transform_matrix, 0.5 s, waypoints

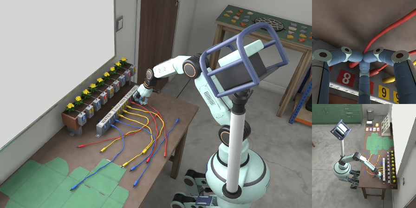R 582 -170 21, 34 2 -94, -8 100 -1, 0, tips 0 -11 133, 6 3 134, -4 3 134. Base. Camera -55 1090 1228, 29 -70 -65, -89 -44 8
matrix: -0.938 -0.078 0.337 0.582 -0.076 0.997 0.020 -0.170 -0.338 -0.007 -0.941 0.021; gripper: 0.000; thumb: 0.000 -0.011 0.133; index: 0.006 0.003 0.134; middle: -0.004 0.003 0.134
base: 0.000 0.000 0.000

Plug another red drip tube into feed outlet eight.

matrix: -0.910 -0.075 0.408 0.595 -0.075 0.997 0.017 -0.170 -0.408 -0.015 -0.913 0.023; gripper: 0.033; thumb: 0.000 0.015 0.108; index: -0.026 -0.015 0.092; middle: 0.026 -0.016 0.091
